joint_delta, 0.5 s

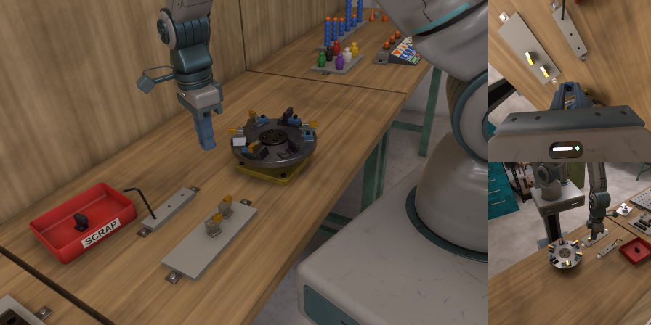R joints -29 36 -24 110 22 40 95, 529 84 140, -2 -1 -100, 97 -23 -2, 17. Torso joints 579. Base. Camera -51 444 525, 66 -51 -55, -66 -75 -10

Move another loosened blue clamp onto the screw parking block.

R481616546381513496564483 B500500500
